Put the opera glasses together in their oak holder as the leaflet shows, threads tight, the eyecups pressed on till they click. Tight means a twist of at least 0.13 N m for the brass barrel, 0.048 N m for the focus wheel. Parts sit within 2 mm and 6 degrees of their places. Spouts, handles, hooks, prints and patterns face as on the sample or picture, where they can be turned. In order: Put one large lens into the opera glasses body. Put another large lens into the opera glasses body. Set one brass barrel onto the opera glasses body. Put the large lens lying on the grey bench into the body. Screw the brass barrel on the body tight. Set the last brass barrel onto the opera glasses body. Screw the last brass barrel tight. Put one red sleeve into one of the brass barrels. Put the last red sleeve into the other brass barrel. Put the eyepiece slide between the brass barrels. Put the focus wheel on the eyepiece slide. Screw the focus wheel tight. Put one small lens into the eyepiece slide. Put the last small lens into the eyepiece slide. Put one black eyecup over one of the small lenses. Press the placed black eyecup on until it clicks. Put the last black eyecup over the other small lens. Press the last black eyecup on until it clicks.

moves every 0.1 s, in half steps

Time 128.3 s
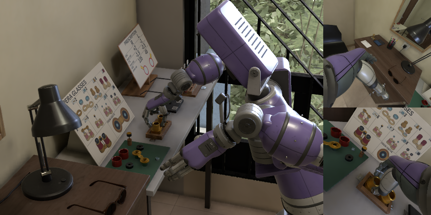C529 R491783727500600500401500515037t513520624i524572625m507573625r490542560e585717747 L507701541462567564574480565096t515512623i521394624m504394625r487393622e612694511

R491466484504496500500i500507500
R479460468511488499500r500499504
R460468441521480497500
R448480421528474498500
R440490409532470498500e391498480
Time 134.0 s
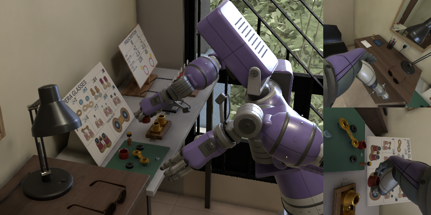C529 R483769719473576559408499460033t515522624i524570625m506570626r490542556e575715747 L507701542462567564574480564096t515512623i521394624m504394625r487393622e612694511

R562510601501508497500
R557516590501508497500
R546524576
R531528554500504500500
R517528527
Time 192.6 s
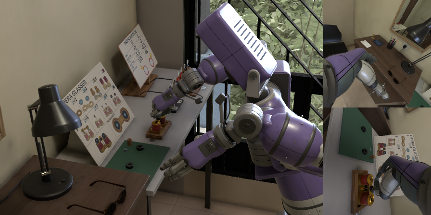C529 R495775731475585546412500453004t518533607i518558609m506544564r490542558e595717747 L507701541462567564574480564096t515512623i521394624m504394625r487393622e612695511

R506518585502510499500
R505524548501506502500
R504522522
R503514505500500500500
hold
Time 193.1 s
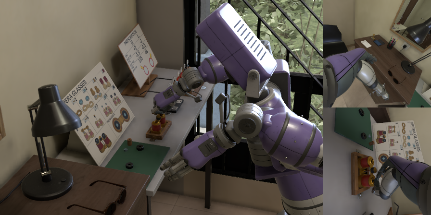C529 R496779743477585548410500457004t518533607i518558609m506544564r490542558e598717747 L507701541462567564574480564096t515512623i521394624m504394625r487393622e612695511

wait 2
R499500498
hold
R497502499
R497504499
R497508499
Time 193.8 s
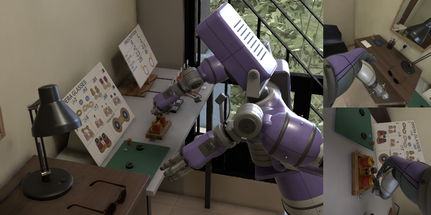C529 R496780743478585548410500457004t518533607i518558609m506544564r490542558e597718747 L507701541462567564574480565096t515512623i521394624m504394625r487393622e612695511

R500508500
R500508500
R500508500
hold
R500500500
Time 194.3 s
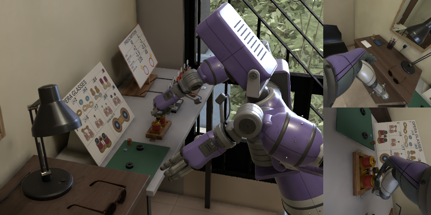C529 R496781743477585548410500457004t518533607i518558608m506544564r490542558e597718747 L508701541462567564574480565096t515512623i521394624m504394625r487393622e612695511

hold
hold
hold
hold
hold
R500500500500502500500t500502499i501496498
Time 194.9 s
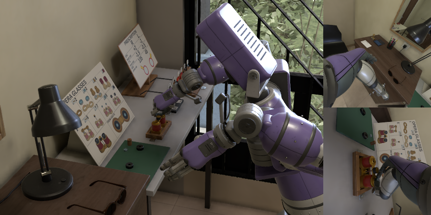C529 R496781743477585548410500457004t518533607i518558609m506544564r490542558e597718747 L507701541462567564574480565096t515512623i521394624m504394625r487393622e612695511

R500500500500504500500t500501499i500499499
Rt500499500i500501500
R499498498500502500500t500498500
R498490496500502500500t500497500i500502500
R495480494500504500500t500497500i499504500m500500501r500500501
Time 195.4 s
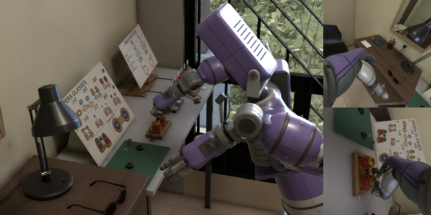C529 R495780742479585548409500459007t518530607i518560609m506544564r490542558e597718747 L507701542462567564574480565096t515512623i521394624m504394625r487393622e612695511

R481476478501510502500t500493500i499509499m500499505r500499504
R465478457503518501500t500496500m500499507r500499505
R447484434503528501500m500500506r500499505
R435490422503534501500i500501500m500500505r500499504
R431496413503538501500r500499503
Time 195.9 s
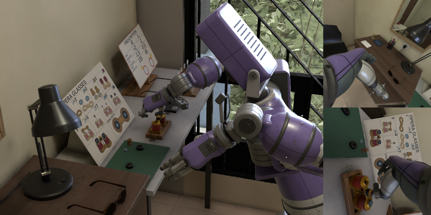C529 R484776728489584553402500480015t518526607i517568608m506543573r490541564e580719747 L507701542462567564574480565096t515512623i521394624m504394625r487393622e612695511

R427500408504540500500e339512466
R428504410504538500500r500500501e338514445
R426506411504538500500e346516430
R431516413504538500500e360520417
R434526418504536500500e376522408
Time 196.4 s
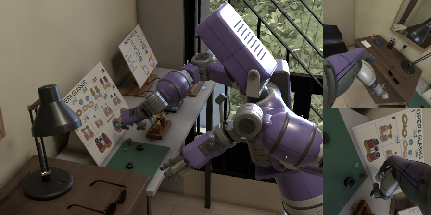C529 R467778706508582556401500514015t518526607i517568608m506543574r490540566e541723733 L507701542462567564574480565096t515512623i521394624m504394625r487393622e612695511

R448538436504528500500
R463546453502518499500
R482542475500508500500
R491530491
R499516498501500502500
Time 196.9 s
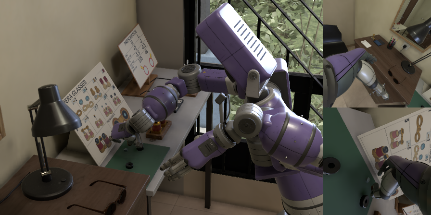C529 R460787698515582556403500526015t518526607i517568608m506543574r490540566e527729719 L507701541462567564574480565096t515512623i521394624m504394625r487393622e612695511

R500506500
R500500500500500500500
hold
R501500502
R500506500
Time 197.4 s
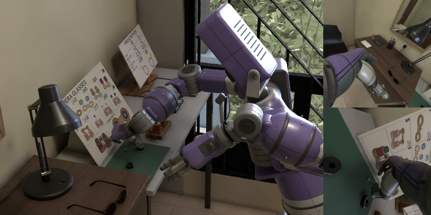C529 R460787698515582556403500526015t518526607i517568608m506543574r490540566e527730719 L507701541462567564574480565096t515512623i521394624m504394625r487393622e612695511

R500514500
R500526500
R500536500
R500532500
R500522500
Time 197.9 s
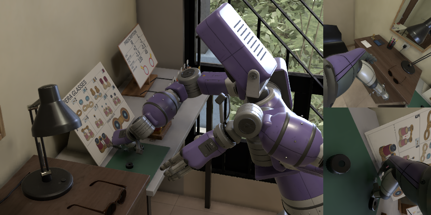C529 R460794698515581556403500526015t518526607i517568608m506543574r490540566e527733718 L507701541462567564574480565096t515512623i521394624m504394625r487393622e612695511

R500510500
hold
hold
Rt500503500i500497500
Rt500505500i500495500
Ri500495500
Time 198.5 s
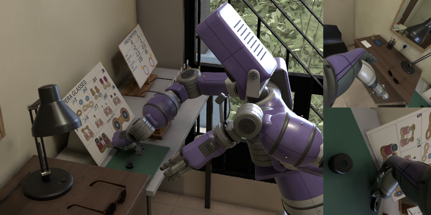C529 R460795698515582556403500526010t518529607i518565608m506543574r490540566e527734718 L507701541462567564574480565096t515512623i521394624m504394625r487393622e612695511

Ri501495500
Rt500502500i501495500m500500501
Ri501495500
Rt500502500i500495500
Rt500503500i500495500
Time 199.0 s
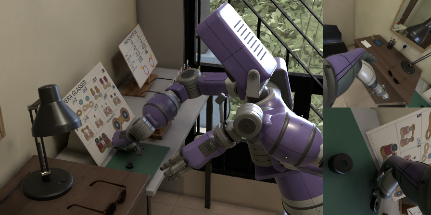C529 R460795698515582556403500526004t518532607i518558608m506543574r490540566e527734718 L507701541462567564574480565096t515512623i521394624m504394625r487393622e612695511

Rt500500499i500499499
Rt501503497i501497497m500500497r500500498
R500500500r500500497
R500490500t500504498i500496498m500500497
R502476499t499503499m500500497r500500497e497480503
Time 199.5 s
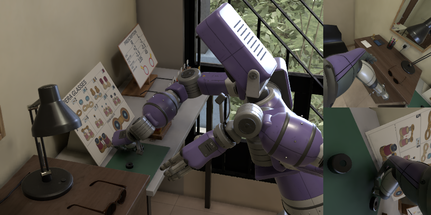C529 R460794698515581556403500526003t518533606i518559608m506543572r490540563e527734718 L507701541462567564574480565096t515512623i521394624m504394625r487393622e612695511

R504452505500498500500i501495498m500500497r500500497
R512432512499496498500m500500497
R530420532499490498500m500500497r500500497
R550426552500484500500
R570446571500478500500m500500497r500501498
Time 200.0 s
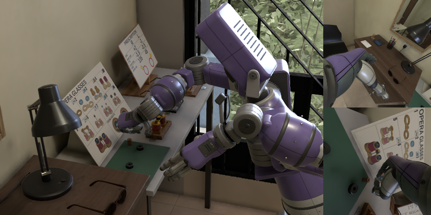C529 R468777705509582557401499517003t518533606i518559608m506543567r490540559e534725728 L507701541462567564574480564096t515512623i521394624m504394625r487393622e612695511

R582468581500474500500
R586486586499472498500e637478578
R585498584499472498500m500501499r500501499e647480564
R573512572499476498500
R561520560500482500500
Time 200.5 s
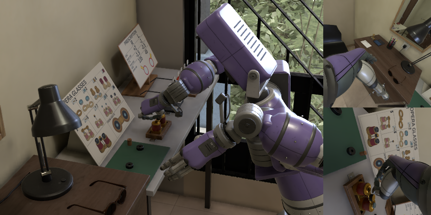C529 R487775725496582558400500494004t518533606i518559608m506544564r490542557e568720745 L508701542462567564574480564096t515512623i521394624m504394625r487393622e612696511

R535526537500490500500
R514524516
R502516504
hold
R500502500500500500500
hold
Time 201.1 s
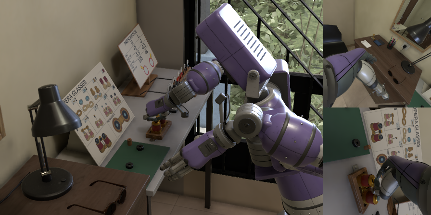C529 R490779729495582557400500491004t518533606i518559608m506544564r490542557e576721747 L507701541462567564574480564096t515512623i521394624m504394625r487393622e612696511

hold
R500502500
R502504499
R503506501
R502508499
R500510500
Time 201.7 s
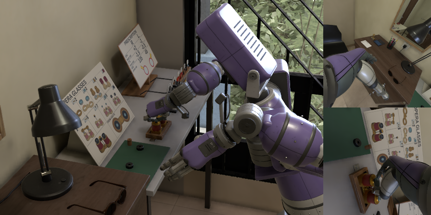C529 R491780729495582557400500491004t518533606i518559608m506544564r490542557e576721747 L507701541462567564574480565096t515512623i521394624m504394625r487393622e612696511

R500510500
hold
R500500500
hold
hold
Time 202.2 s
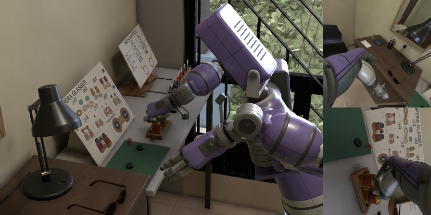C529 R491781729495582557400500491004t518533607i518558608m506544564r490542557e576721747 L507701541462567564574480565096t515512623i521394624m504394625r487393622e612696511

hold
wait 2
R500500500500498500500t500502499i500497499
Rt500501500i500499500
R500500500500498500500t500499500i500501500
R500498500500496500500t500498500i500502500
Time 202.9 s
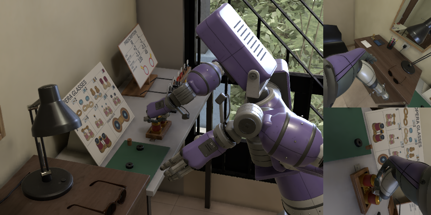C529 R491781728494582557401500490004t518532607i518559608m506544564r490542557e576721747 L507701541462567564574480565096t515512623i521394624m504394625r487393622e612696511

R498492496t500497500i500503500
R495486489500496500500t500497500i500503500
R487488466500490500500t500493501i499508500m500499504r500499503
R476492443500482500500t499489500i498512499m500500506r500499505
R465500419500474500500i498511499m500500506r500498506
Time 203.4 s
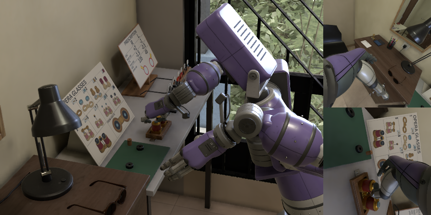C529 R488779722490582557402500482017t517524607i517568608m506543568r490541560e573721746 L507701542462567564574480565096t515512623i521394624m504394625r487393622e612696511

R457504403500468500500m500500506r500499505
R456510395500464500500t500499499r500500504e426508479
R456510395500464500500
R455512393500464500500m500500501
R456514395497464499500r500500501
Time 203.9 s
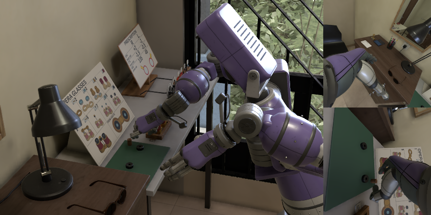C529 R476781696474582551411501453025t517519606i516574607m506543574r490541566e555724741 L507701541462567564574480565096t515512623i521394624m504394625r487393622e612695511

R457514397497466499500e430510464
R458514398498466501500e431506459
R462516412500470500500
R469516428500476500500
R479514455498484501500
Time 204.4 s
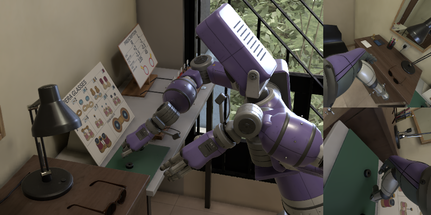C529 R466785672462582542427501432025t517519606i516574607m506543574r490541566e539726731 L507701541462567564574480565096t515512623i521394624m504394625r487393622e612696511

R487514473498490501500
R496510491
hold
hold
hold
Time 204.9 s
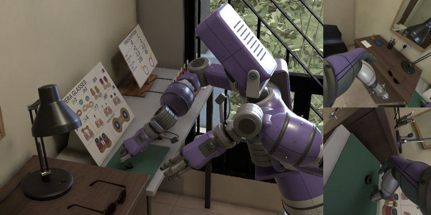C529 R464787669460582540430500429025t517519606i516574607m506543574r490541566e537728730 L507701541462567564574480565096t515512623i521394624m504394625r487393622e612696511

R499506498
R499516498
R500528500
R500536500
R498532501
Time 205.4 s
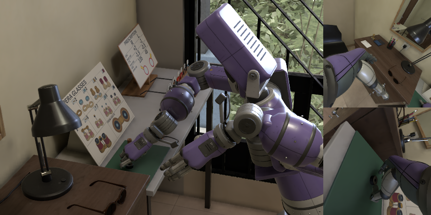C529 R464793669460582540430500429025t517519606i516574607m506543574r490541566e537731729 L507701541462567564574480565096t515512623i521394624m504394625r487393622e612696511

R498522501
R500512500
hold
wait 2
Rt500504500i501495500
hold
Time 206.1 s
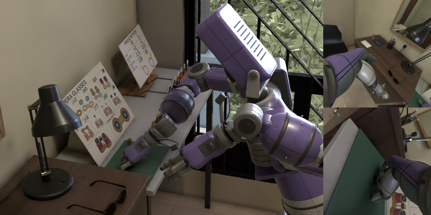C529 R464795669460582540430500429024t517520606i516573607m506543574r490541566e537733729 L507701541462567564574480565096t515512623i521394624m504394625r487393622e612696511

Ri501495500
Ri500495500
Rt500503500i500495500
Ri500495500
Rt500503500i500495500
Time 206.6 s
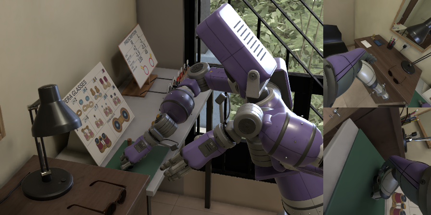C529 R464795669460582540430500429015t517525606i517565607m506543574r490541566e537733729 L507701541462567564574480565096t515512623i521394624m504394625r487393622e612696511

Rt500501500i500500501
Rt501506498i501494497m500500499r500500498
Rt501513495i502488493m500500497r500500497
Rt502518492i504483489
R500500500t501515494i503484491m500500497r500500497
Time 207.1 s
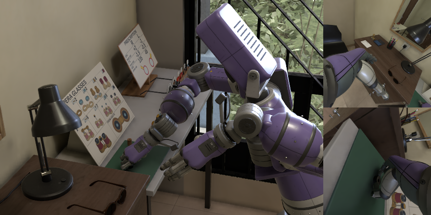C529 R464795669459582540430500429013t517527606i519565608m506544571r490541564e537732729 L507701541462567564574480565096t515512623i521394624m504394625r487393622e612696511

R500494500t501510496i501488494m500500497r500500497
R501484502t500509496i497490495m500500497
R503460507t501508496i501491496m500500497r500500497e504472509
R508436518500502500500t500508496m500500497e513456518
R517424543500506500500m500500497r500501497
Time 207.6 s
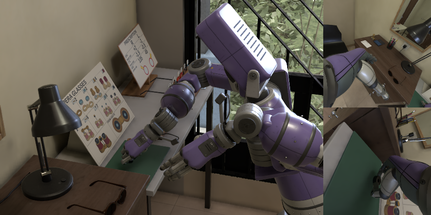C529 R465787670460582540430500429012t518527607i518565608m506544567r490541559e539727731 L507701541462567564574480565096t515512623i521394624m504394625r487393622e612695511

R532428573500512500500m500500497r500501497
R542442602500514500500t499509495i501490495
R549460616500516500500t500511494i502488494m500501498r500501498
R552476622500516500500t500513493i502486492
R553486623500518500500i502487493r499501499
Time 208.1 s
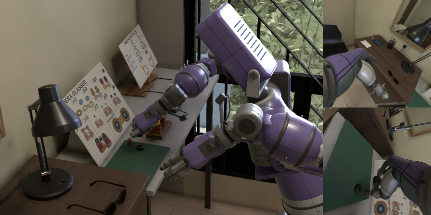C529 R475774695464582544422500438013t518527607i517565608m506544563r490542556e561720743 L507701542462567564574480564096t515512623i521394624m504394625r487393622e612696511

R551492624499518498500t500507496i502491496m500501499r499501499
R550498622499518498500
R551500624500518500500
R552504622502516499500r500500501
R549510616502516499500
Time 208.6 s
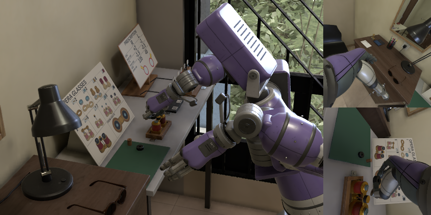C529 R489773727472582549413500450013t518527607i518565608m506545562r489543555e589718748 L507701541462567564574480564096t515512623i521394624m504394625r487393622e612696511

R542516602500514500500
R528520571500510500500
R517524543502506499500
R507520515t499509495i501490495e505506497
Rt499507496i501491496e501506497
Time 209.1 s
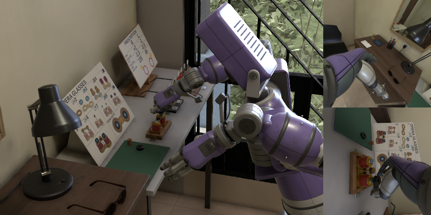C529 R496778743476582552410500457013t518527607i518565608m506545562r489543556e598717747 L507701541462567564574480565096t515512623i521394624m504394625r487393622e612696511

hold
hold
hold
hold
hold
R500502500498500501500
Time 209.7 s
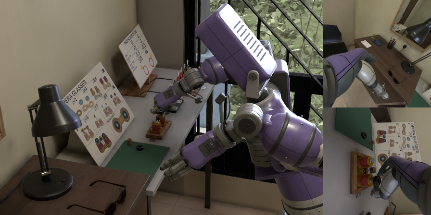C529 R496778743476582552410500457013t518527607i518565608m506545562r489543556e598718747 L507701541462567564574480565096t515512623i521394624m504394625r487393622e612696511

R499504498
R500508500
R499510498
R500512500
R500512500
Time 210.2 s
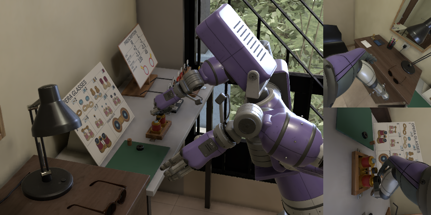C529 R496780743475582551410500457013t518527607i518565608m506545562r489543556e598718747 L507701541462567564574480565096t515512623i521394624m504394625r487393622e612696511

R500512500
R500512500
R498514501
R500516500t500509496i502488494
R500520500t501511495i503486493
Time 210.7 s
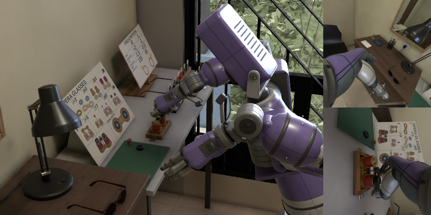C529 R496782743475582551410499457013t516527606i517566608m506545562r489543556e597718747 L508701541462567564574480564096t515512623i521394624m504394625r487393622e612696511

R500522500t502513494i503484491
R500520500t503515493i504482490
Rt503517492i504480489
R498502501499500498500t504519491
hold
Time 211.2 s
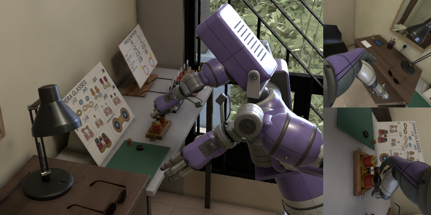C529 R496782743475582551410499457013t515527606i519565607m506545562r489543556e597718747 L508701541462567564574480564096t515512623i521394624m504394625r487393622e612696511

Ri503480489
hold
hold
hold
R498500501
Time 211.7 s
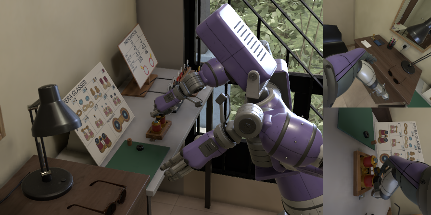C529 R496782742475582551410499457013t517527607i517565607m506545562r489543556e597718747 L508701541462567564574480565096t515512623i521394624m504394625r487393622e612696511

hold
Rt501519490i504480488
hold
R500500500
hold
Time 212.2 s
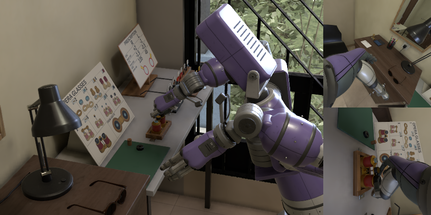C529 R496782743475582551410499457013t516527607i520565608m506545562r489543556e597718747 L507701541462567564574480565096t515512623i521394624m504394625r487393622e612696511

hold
hold
hold
R500502500500502500500t500510496i500489495
R500504500t500500499i500499500
R500504500499502498500t500499500i500501500
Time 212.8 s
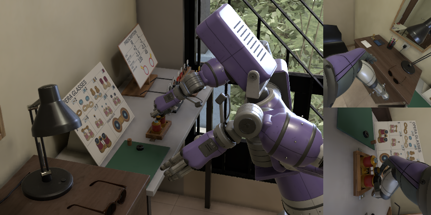C529 R496782742475582551409499458013t516527607i519565608m506545562r489543556e597718747 L507701541462567564574480565096t515512623i521394624m504394625r487393622e612696511

R499502503499502498500t500498500i501502500
R499494503t500497500i501503500
R501486502t500496500i500503500
R502480504502498499500t500495500i499506500m500499504r500498504
R502480504t500498500i497504500m500498507r500499505
